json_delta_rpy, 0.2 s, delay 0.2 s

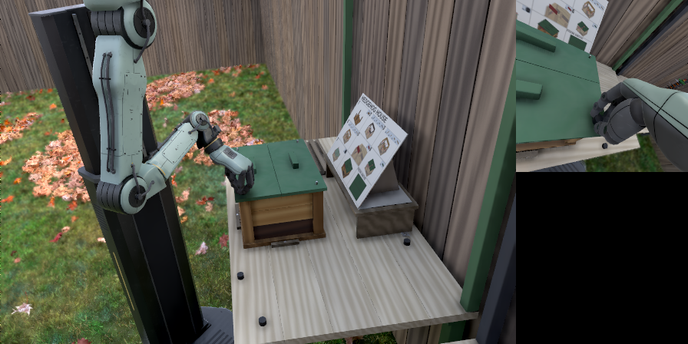R 150 232 214, -1 -1 -100, 97 26 -1, 0, tips 19 44 147, 39 67 150, 8 57 144, -13 52 67. Base. Camera 944 -545 897, -59 64 -49, 77 63 -9

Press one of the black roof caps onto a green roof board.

{"arm": {"position": {"x": -0.1, "y": 0.1, "z": -5.0}, "index": {"index_x": -0.9, "index_y": -1.0, "index_z": -0.7}, "middle": {"middle_x": 0.7, "middle_y": 1.3, "middle_z": 0.2}}}
